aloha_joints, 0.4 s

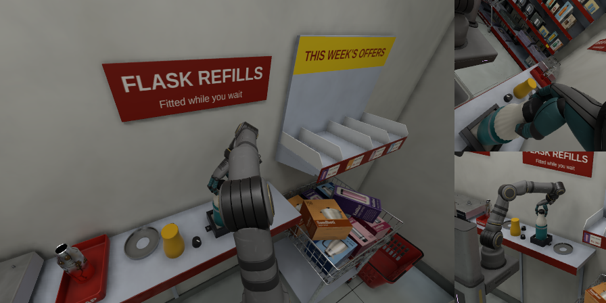R joints -6 26 -40 80 45 104 -128, 441 -66 196, 0 0 -100, -10 100 0, 35, tips 12 15 104, 18 64 105, 3 63 105. Torso joints 520. Base. Camera 20 119 653, 75 -37 -54, -44 -90 0
[-0.113, 0.449, -0.697, 1.394, 0.786, 1.809, -2.237, 0.44, 0.012, 0.015, 0.104, 0.018, 0.064, 0.105, 0.003, 0.063, 0.105, 0.520, 0.000, 0.000, 0.000]

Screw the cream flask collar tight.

[-0.324, 0.053, -0.792, 1.835, 0.721, 1.157, -1.531, 0.25, 0.015, 0.036, 0.099, 0.017, 0.050, 0.103, 0.003, 0.055, 0.103, 0.520, 0.000, 0.000, 0.000]
